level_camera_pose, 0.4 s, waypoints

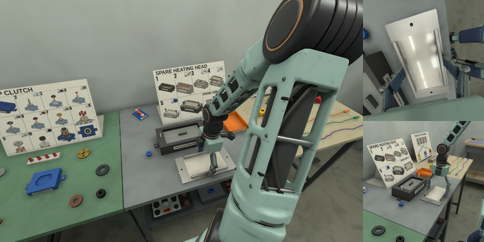R 107 630 426, -2 100 0, 30 0 -96, 111. Base. Camera 650, 0 67 74, 100 0 0
R527658356498600500530500404111 B500500500

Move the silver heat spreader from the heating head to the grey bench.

R527658356498600500530500405128
